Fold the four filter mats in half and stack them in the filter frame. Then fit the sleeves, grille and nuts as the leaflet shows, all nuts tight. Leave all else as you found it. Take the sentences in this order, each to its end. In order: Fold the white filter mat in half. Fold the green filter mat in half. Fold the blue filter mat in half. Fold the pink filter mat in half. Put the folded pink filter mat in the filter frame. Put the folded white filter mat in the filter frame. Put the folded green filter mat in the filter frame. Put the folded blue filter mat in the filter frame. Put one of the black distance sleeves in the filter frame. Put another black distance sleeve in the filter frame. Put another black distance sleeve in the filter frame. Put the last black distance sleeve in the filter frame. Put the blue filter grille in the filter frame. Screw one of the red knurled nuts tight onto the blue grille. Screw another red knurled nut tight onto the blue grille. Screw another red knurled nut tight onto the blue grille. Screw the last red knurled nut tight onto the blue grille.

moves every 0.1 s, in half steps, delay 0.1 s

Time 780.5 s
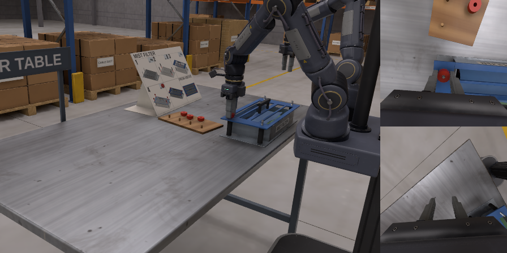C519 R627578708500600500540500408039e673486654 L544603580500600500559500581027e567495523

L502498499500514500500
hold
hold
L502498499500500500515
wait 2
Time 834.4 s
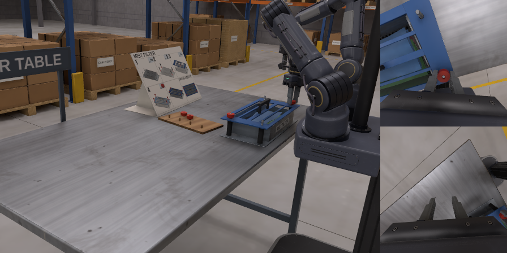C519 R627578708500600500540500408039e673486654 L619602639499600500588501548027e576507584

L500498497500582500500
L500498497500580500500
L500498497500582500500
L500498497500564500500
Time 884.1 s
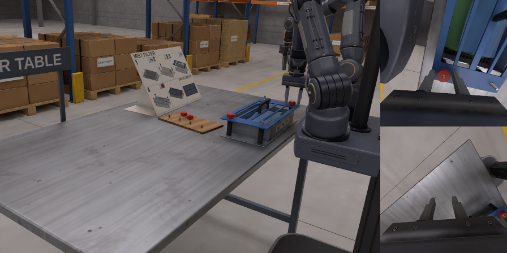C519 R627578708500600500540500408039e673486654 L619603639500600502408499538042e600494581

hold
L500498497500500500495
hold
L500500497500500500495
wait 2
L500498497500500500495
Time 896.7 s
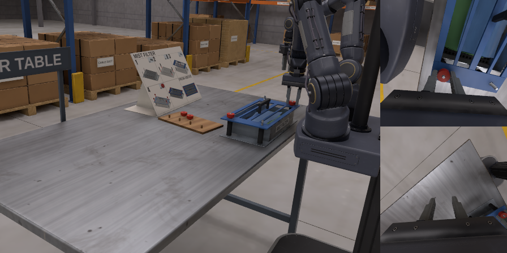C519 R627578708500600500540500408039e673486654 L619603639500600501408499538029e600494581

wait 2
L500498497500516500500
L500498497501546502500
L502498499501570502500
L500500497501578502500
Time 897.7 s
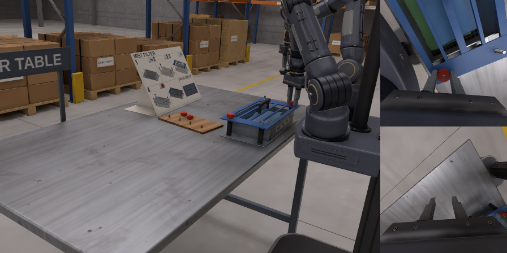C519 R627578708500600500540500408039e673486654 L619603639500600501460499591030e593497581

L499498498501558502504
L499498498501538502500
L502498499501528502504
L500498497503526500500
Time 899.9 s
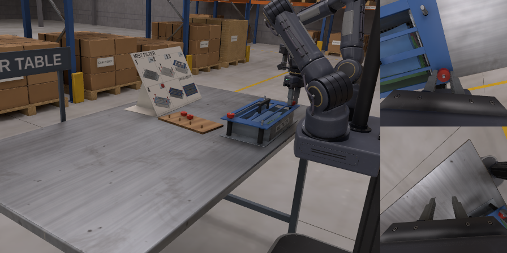C519 R627578708500600500540500408039e673486654 L619603638500600502579499561028e579505583

hold
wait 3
L500500500500500500460
L500500500500500500460
L499500498500500500460
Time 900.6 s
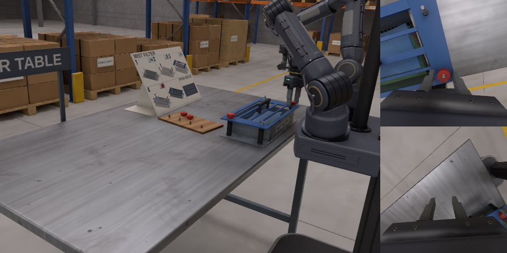C519 R627578708500600500540500408039e673486654 L619603639500600502579499561042e579505583

L500498497
L500498497500500500471
hold
hold
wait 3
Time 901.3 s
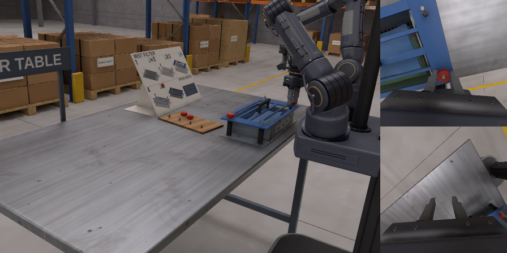C519 R627578708500600500540500408039e673486654 L619603639500600501579499561028e579505583

L500498497500506500500
L500498497501508502500
L500498497501512502500
L500498497500512500500
L500498497500510500500
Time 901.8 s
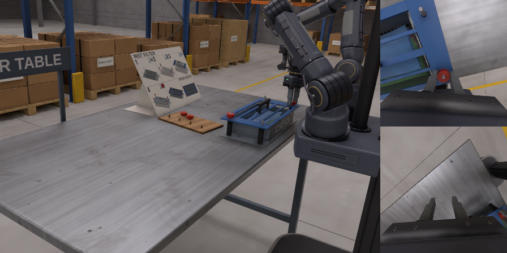C519 R627578708500600500540500408039e673486654 L619603639500600502581499558028e578505583

L500498497500508500500
hold
L500498497502506499500
L500498497502506499500
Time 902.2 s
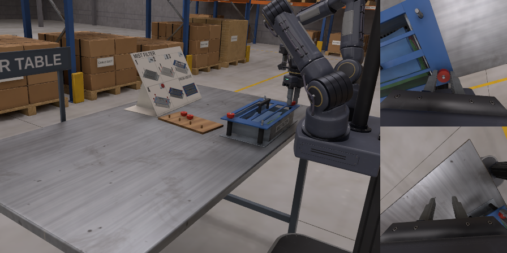C519 R627578708500600500540500408039e673486654 L619603639500600501583499555028e578506583

L500498497500506500500
L500498497500506500500
L500498497501506502500
L502498496501506502500
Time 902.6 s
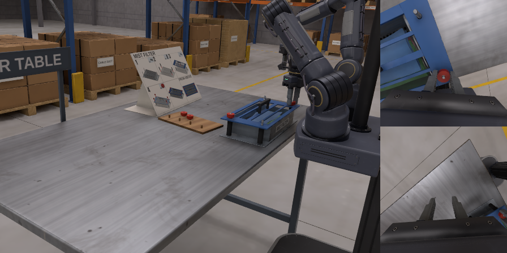C519 R627578708500600500540500408039e673486654 L619603639500600501585499553028e578506583

L502498496500506500500
L502498496500506500500
L500498497500506500500
L500498497500508500500
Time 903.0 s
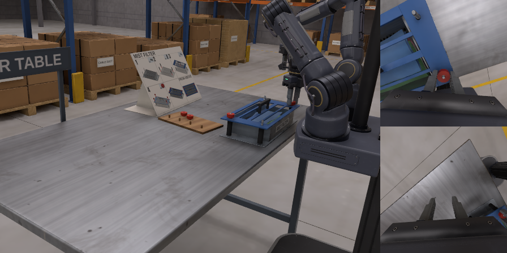C519 R627578708500600500540500408039e673486654 L619603639500600501586499551029e578506583

L500498497500510500500
L500498497502512499500
L500498497502514499500
L500498497500512500500
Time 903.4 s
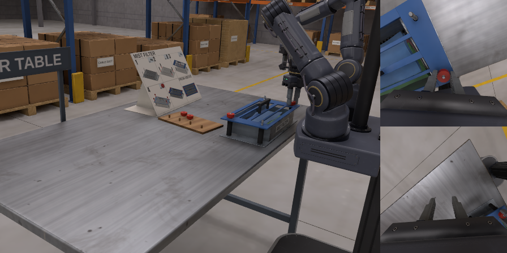C519 R627578708500600500540500408039e673486654 L619603639500600501589499547029e577506583

L500498497500512500500
L500498497500512500500
L500498497501510502500
L500498497501508502500
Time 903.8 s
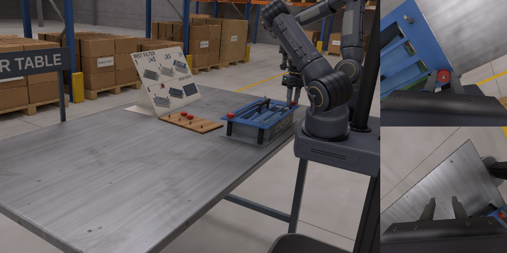C519 R627578708500600500540500408039e673486654 L619603639500600501592499540029e576507584

hold
hold
hold
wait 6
L500498497500508500500
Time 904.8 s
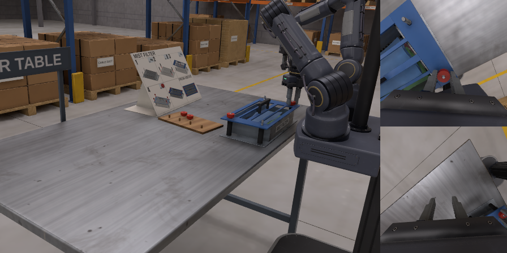C519 R627578708500600500540500408039e673486654 L619603639500600502593500537029e576507584

L500498497500520500500
L500498497500530500500
L500498497500532500500
L500500497500534500500
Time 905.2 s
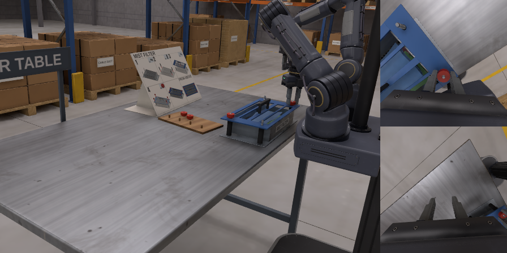C519 R627578708500600500540500408039e673486654 L619603639500600502597500523029e575508584

L500500497500534500500
L500500497500532500500
L500500497500532500500
L500500497501532502500
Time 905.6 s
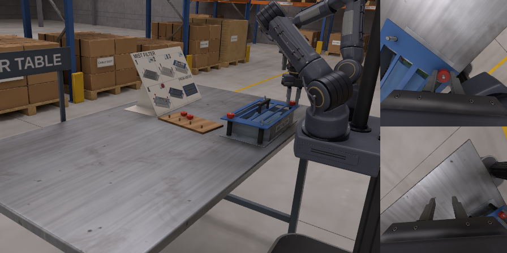C519 R627578708500600500540500408039e673486654 L619603639500600501600500500027e573510584

L502498496501534502500
L502498496500534500500
L500498497500526500500
L500498497500520500500
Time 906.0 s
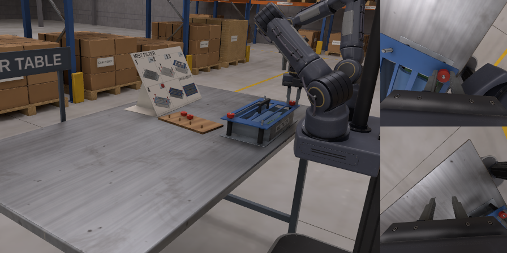C519 R627578708500600500540500408039e673486654 L619603639500600501598500479027e572511584

L500498497500514500500
L502498499500514500500
L502498499500512500500
hold
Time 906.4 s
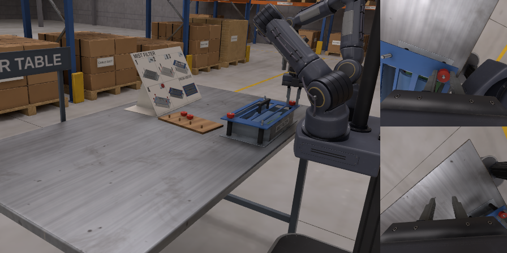C519 R627578708500600500540500408039e673486654 L619603639500600501596500470028e571512585

hold
L500498497500500500517
hold
hold
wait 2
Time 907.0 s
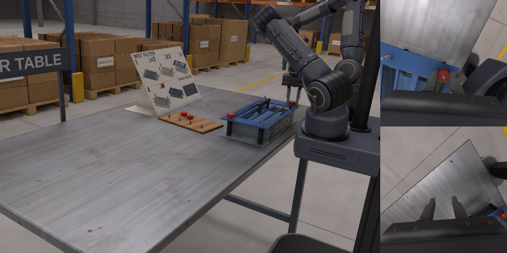C519 R627578708500600500540500408039e673486654 L619603639500600501595500470032e571512585

hold
hold
hold
L500500497500474500500
L502500496500430500500
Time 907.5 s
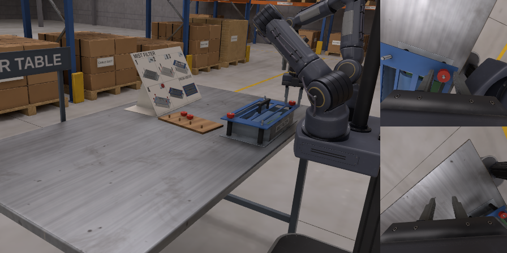C519 R627578708500600500540500408039e673486654 L619603639500600501596500471045e571512585

L503498498500396497500
L502498499500384497500
L499498498499382498500
L500498497500406500500
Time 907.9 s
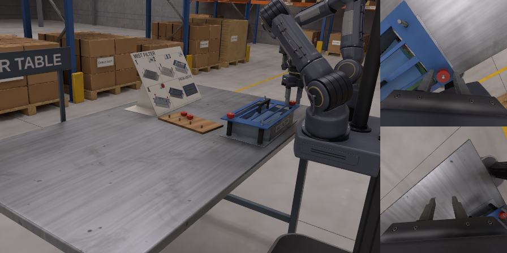C519 R627578708500600500540500408039e673486654 L619603639501600501591499542045e576507584

L502498496500452500500
hold
hold
hold
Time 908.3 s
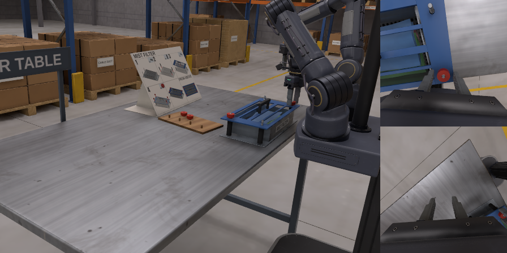C519 R627578708500600500540500408039e673486654 L619603639501600501573499569045e580504583

hold
L502500499500502500460
L502500499500500500460
L500498497502500499460
L500498497
L500498497501500502466
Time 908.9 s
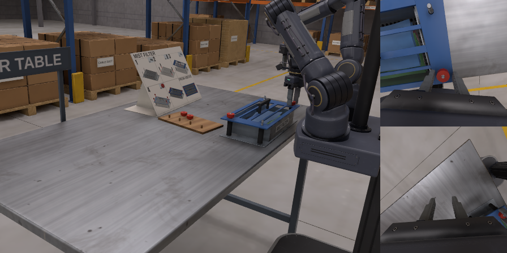C519 R627578708500600500540500408039e673486654 L619603639501600501573498568034e580504583

hold
L502498499500500500500
hold
hold
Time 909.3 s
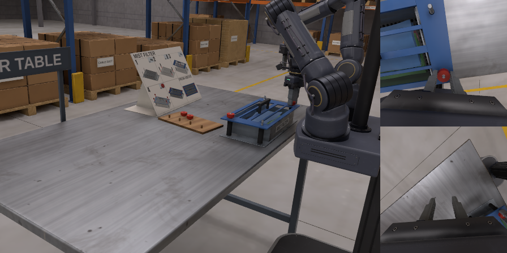C519 R627578708500600500540500408039e673486654 L619603639500600501573499568028e580504583

hold
hold
L500498497500514500500
L500498497500538500500
L500498497501556502500
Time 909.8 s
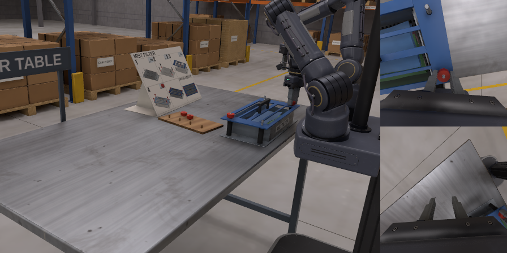C519 R627578708500600500540500408039e673486654 L619603639501600501578499563028e579505583

L502500499503550500500
L500500497502528499500
hold
L500500497500504500500
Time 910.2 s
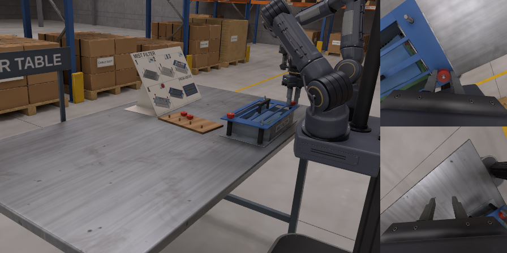C519 R627578708500600500540500408039e673486654 L619603639501600501591499541028e577507583

hold
L500500497500502500517
hold
hold
hold
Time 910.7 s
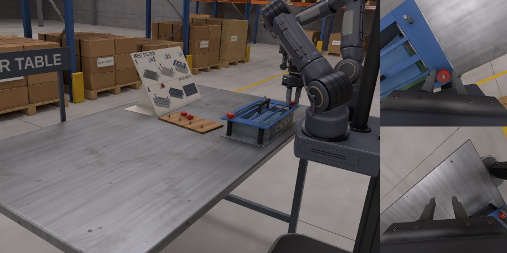C519 R627578708500600500540500408039e673486654 L619603639501600501592499540042e577507584

hold
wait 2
L502476499
L500458497
L500456497
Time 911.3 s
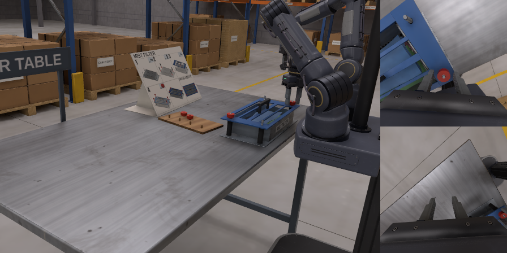C519 R627578708500600500540500408039e673486654 L619602639501600501592499540045e577506583

L500466497
L496476498500498500500
L492482496500494500500
L485486494500488500500
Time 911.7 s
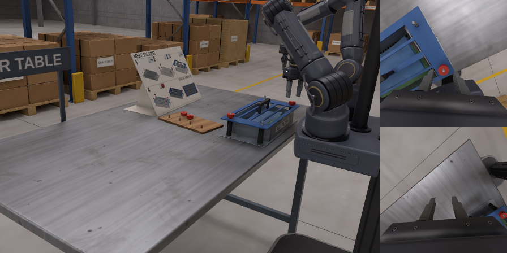C519 R627578708500600500540500408039e673486654 L619594639501600501592499540045e577504580

L478488492500484500500
L470490491500480500500
L464490490500476500500
L459490489498470501500
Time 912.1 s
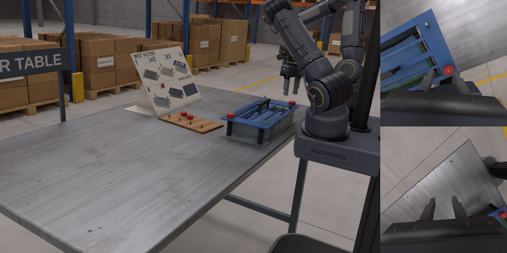C519 R627578708500600500540500408039e673486654 L614592638501600501587499550045e575502576

L453492489498468501497
L449492490500466500500
L446494487500464500500
L446494487500464500500
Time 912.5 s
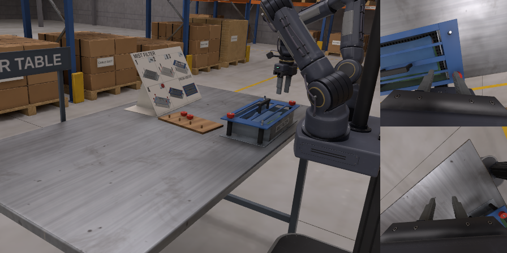C519 R627578708500600500540500408039e673486654 L604591636500600501573499568045e573500571

L446498487498464501500
L450498488500466500500
L450500488500468500500
L449500487501468502500
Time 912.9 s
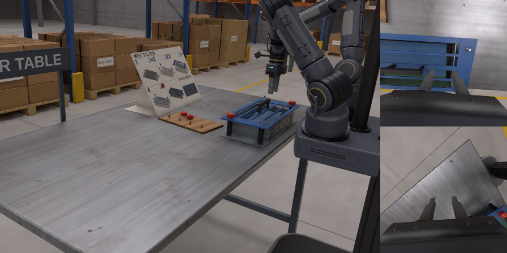C519 R627578708500600500540500408039e673486654 L593590634500600500553500585042e571499566

L446500487501466502500
L448500485500466500500
L446500484500468500500
L445500485500466500500
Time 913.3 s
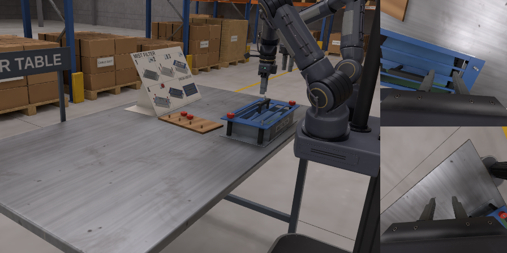C519 R627578708500600500540500408039e673486654 L582590632500600501531499595042e569498562

L442502485500466500500
L442502485500466500500
L442502485500466500500
L442502485500466500500
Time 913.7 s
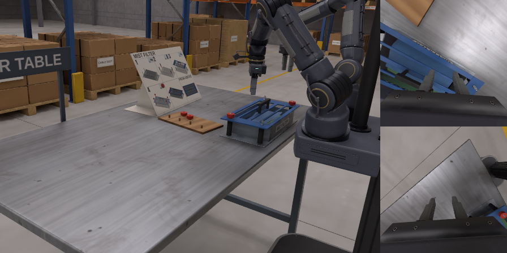C519 R627578708500600500540500408039e673486654 L570591629500600500507500600042e567498558

L442504485500466500500
L442504485500466500500
L442504485501466502500
L442504485501466502500
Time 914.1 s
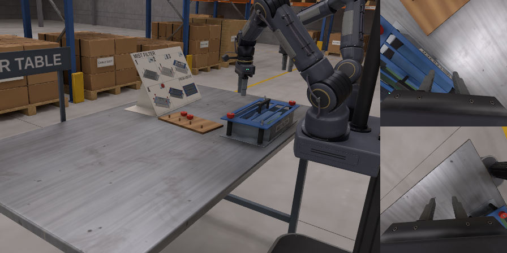C519 R627578708500600500540500408039e673486654 L558592626501600500482500598042e565499556

L442504487500466500497
L443506489500466500497
L444506488500466500500
L446506487500468500500
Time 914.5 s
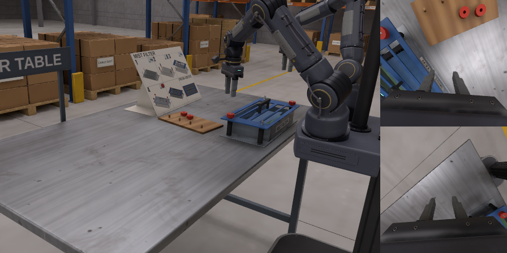C519 R627578708500600500540500408039e673486654 L545593624500600501459500591042e563500555

L447506488500468500500
L446506489500468500500
L444508491500466500500
L443512489498464501500
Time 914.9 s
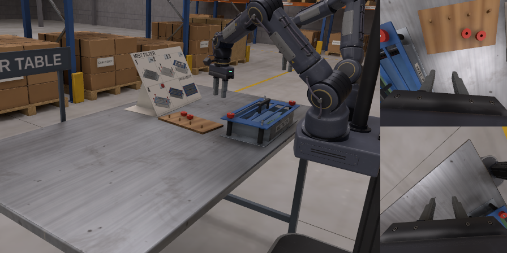C519 R627578708500600500540500408039e673486654 L534594622500600501438500579039e560503555

L441514490501462502500
L443516492501464502500
L444516491500466500500
L450518491500468500500
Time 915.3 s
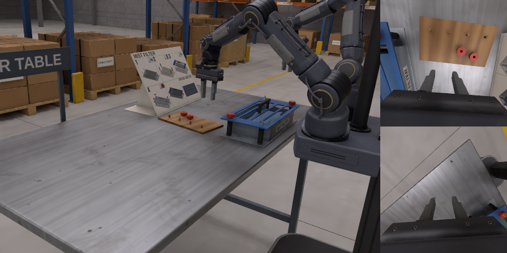C519 R627578708500600500540500408039e673486654 L522597620500600501420500560039e557507557

L454520493500472500500
L458522495500476500500
L463524496500480500500
L470524498501484502500
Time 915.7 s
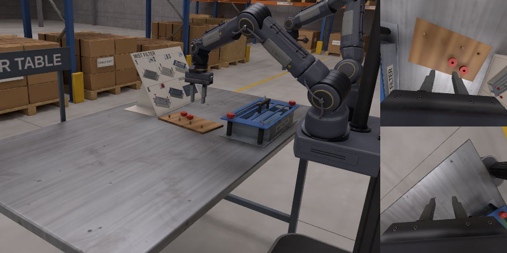C519 R627578708500600500540500408039e673486654 L511602619501600500409501542039e553513560

L477524500501488502500
L484524502501492502500
L488524501
L494532502500498500500
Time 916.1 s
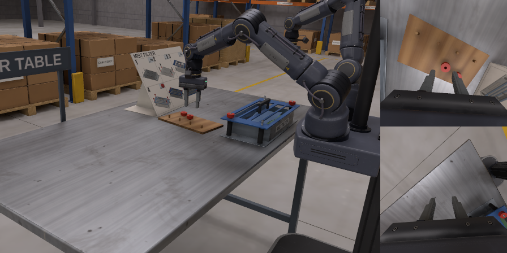C519 R627578708500600500540500408039e673486654 L506607620500600501406500533039e551517562

L497536502
L498524501
L499508498
hold
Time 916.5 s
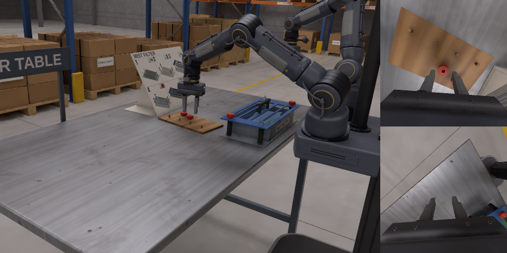C519 R627578708500600500540500408039e673486654 L505614620500600500405500532039e549521564

hold
L502504499
L502512496
L502518496
